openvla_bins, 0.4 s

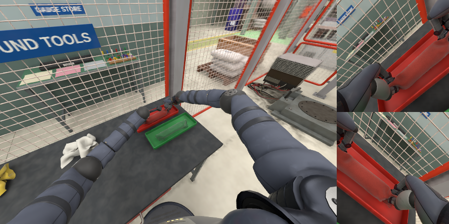R -6 -14 865, -3 67 74, -65 -58 50, 0, tips 15 40 125, 23 53 126, 3 50 125, -12 47 122, -27 49 109. L -173 67 784, -3 68 73, 47 66 -59, 0, tips 16 -37 124, 22 -51 126, 6 -50 126, -13 -47 121, -28 -49 109. Base. Head -15 45. Camera 1479, 0 -71 -71

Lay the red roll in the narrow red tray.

128 129 129 128 128 128 0 125 110 138 129 142 135 127 138 131 127 136 129 126 134 129 128 129 129 128 128 128 0 126 145 138 130 112 136 128 116 132 128 122 129 126 122 129 128 128 128 128 128
